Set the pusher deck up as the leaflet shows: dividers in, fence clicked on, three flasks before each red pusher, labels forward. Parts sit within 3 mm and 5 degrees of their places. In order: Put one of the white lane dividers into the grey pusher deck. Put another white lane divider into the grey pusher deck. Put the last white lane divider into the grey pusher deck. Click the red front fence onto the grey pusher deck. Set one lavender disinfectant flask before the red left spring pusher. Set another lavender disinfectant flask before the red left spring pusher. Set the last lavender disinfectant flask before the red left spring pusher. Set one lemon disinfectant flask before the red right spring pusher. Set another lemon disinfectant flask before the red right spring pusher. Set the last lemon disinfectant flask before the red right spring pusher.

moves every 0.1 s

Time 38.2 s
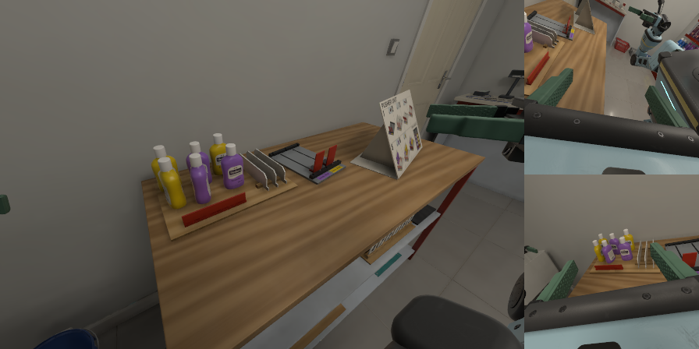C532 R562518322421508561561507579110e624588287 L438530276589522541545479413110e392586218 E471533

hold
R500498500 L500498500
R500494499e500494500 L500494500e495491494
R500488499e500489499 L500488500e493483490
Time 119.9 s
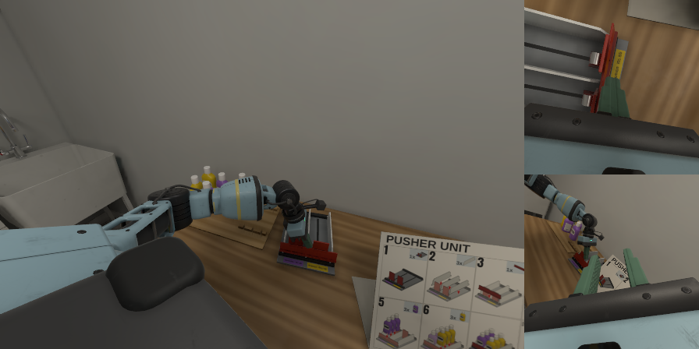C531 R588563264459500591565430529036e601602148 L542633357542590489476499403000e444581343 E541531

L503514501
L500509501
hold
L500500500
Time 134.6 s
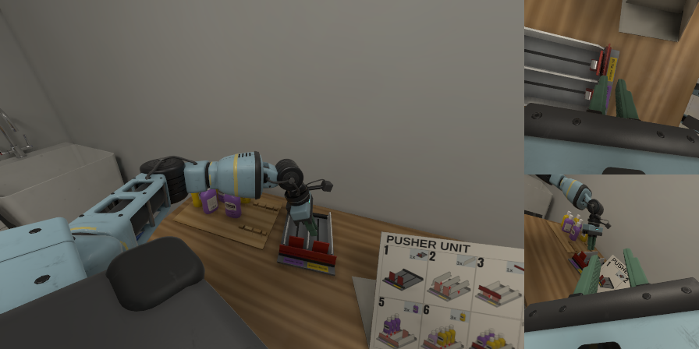C531 R589563264459500591565430529036e601602148 L543614355543590489475500403014e443561348 E541531

Le501480502
Le502480502
L500499501e503479501
Le503480501
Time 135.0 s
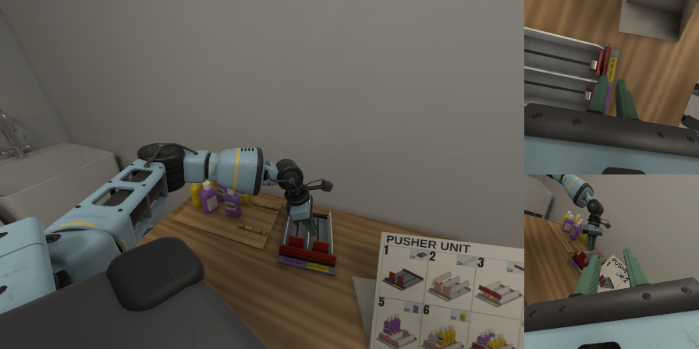C531 R588563264459500591565430529036e601602147 L543614355543590489475500403014e444552349 E541531

Le504479500
Le505480500
L500499501500499500500e505480499
Le503488499
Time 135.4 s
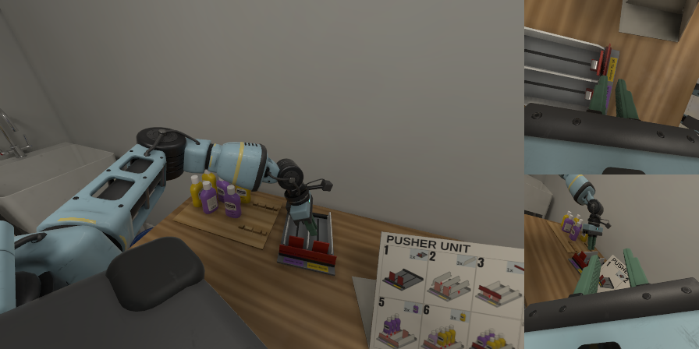C531 R588563264459500591565430529036e601602147 L543614355543590489476500403014e446544349 E541531

hold
hold
hold
hold
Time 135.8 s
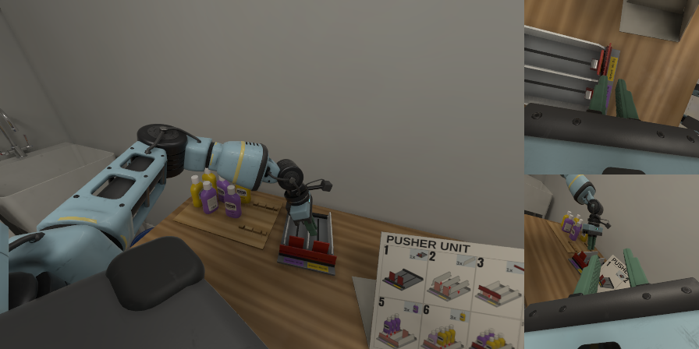C531 R589563264459500591565430529036e601602148 L543614355543590489476500403014e446543349 E541531

L486498509500496500540
L471497520500491500540
L460496528500488501532
L456496531499486501500
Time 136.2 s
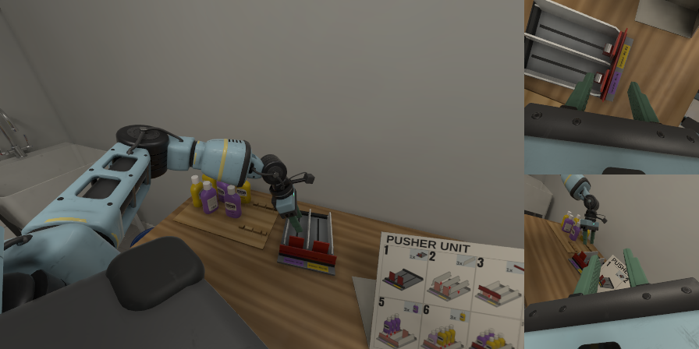C531 R589563264459500591565430529036e601602148 L530612364543590495489500401056e436543347 E541531

L454496532499485501500e464499492
L454497533500485502500e467499491
L454497533500486502500e469501490
L454496533500485501500
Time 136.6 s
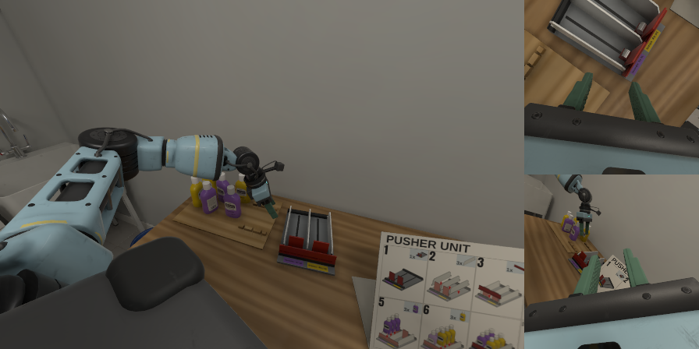C531 R588563263459500591565430529036e601602148 L512611376542591503509499400056e421543343 E541531

L454496533500485501500
L454497533499485502500
L454496533499485502500
L454496532500485501500
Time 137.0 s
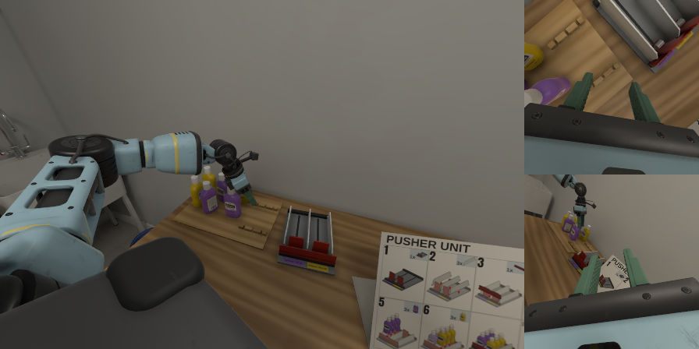C531 R588563264459500591565430529036e601602147 L493609390539592511531498405056e410545338 E541531

L453496532500486501500
L453496533500486502500
L453496533500485502500e492499495
L453497533500485502500
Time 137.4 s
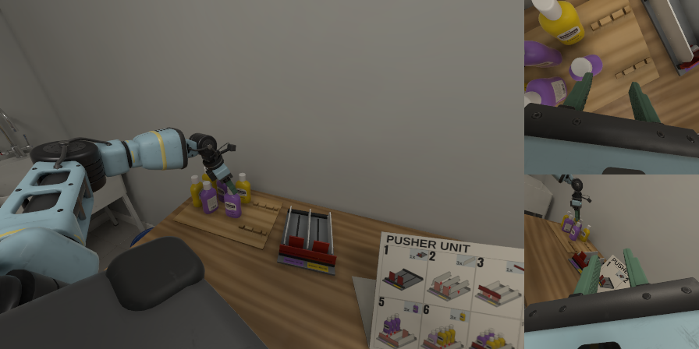C531 R589563264459500591565430529036e601602148 L470607406533592519553499415056e405547335 E541531

L453497532500485501500
L453500531500485502500
L453500532500485502500
L456502531500486502500
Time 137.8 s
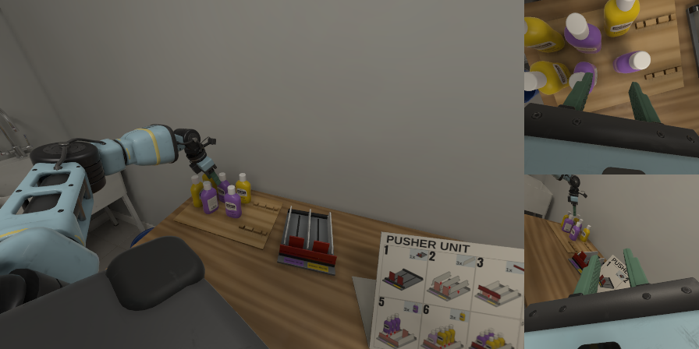C531 R589563264459500591565430529036e601602148 L450607420526593525570499429056e405547335 E541531

L465504525500489501500
L475503518500492501500
L487502509
L496500503
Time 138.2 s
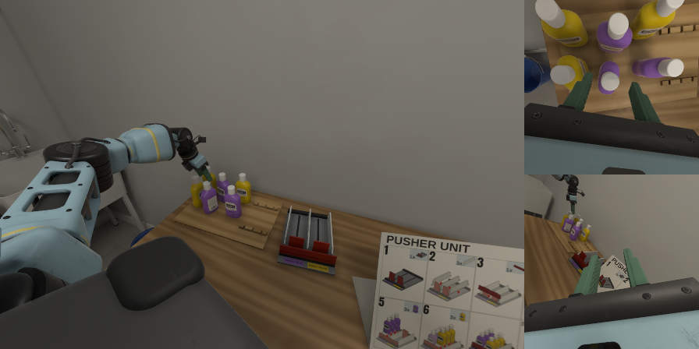C531 R589563264459500591565430529036e601602148 L441608426523593527577499436056e408547337 E541531

hold
L500500500
L500502500500499500500
L501512500500498500500
